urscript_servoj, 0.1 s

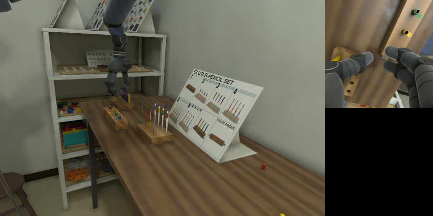R joints 113 4 -117 97 -66 24 -8, 698 120 123, -8 -6 -99, -98 -16 9, 20, tips 0 -22 176, 15 20 178, -15 20 178. Torso joints 629. Base. Camera 178 -846 412, 62 72 -32, 77 -64 5
servoj([1.9642, 0.0620, -2.0486, 1.6897, -1.1452, 0.4146, -0.1468])
rq_move(222)
set_thumb([0.000, -0.022, 0.176])
set_index([0.015, 0.020, 0.178])
set_middle([-0.015, 0.020, 0.178])
set_torso([0.629])
set_base([0.000, 0.000, 0.0000])

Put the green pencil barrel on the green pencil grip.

servoj([1.9549, -0.0235, -2.0530, 1.5489, -1.1521, 0.4561, -0.1862])
set_index([0.015, 0.021, 0.179])
set_middle([-0.015, 0.020, 0.177])
set_torso([0.631])
set_base([0.000, 0.000, 0.0002])
